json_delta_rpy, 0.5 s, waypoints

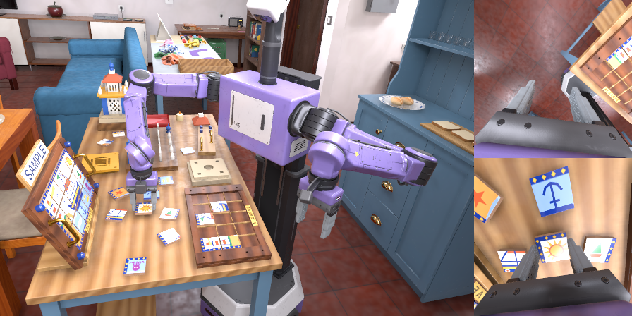R 504 -117 27, 1 0 -100, -79 61 -1, 55. L 340 420 191, -1 0 -100, -4 -100 0, 67. Base. Camera 979 725 733, -65 -59 -48, -70 71 6

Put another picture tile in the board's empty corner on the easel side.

{"right": {"position": {"x": -84.0, "y": 38.9, "z": 42.0}, "rotation": {"roll": 0.0, "pitch": 0.4, "yaw": 0.0}, "grip": 0.48}, "left": {"position": {"x": -0.2, "y": 0.0, "z": 0.3}, "rotation": {"roll": 0.0, "pitch": -0.1, "yaw": -0.9}}, "base": {"forward": -0.1, "left": 0.0, "turn_left": 0.0}}
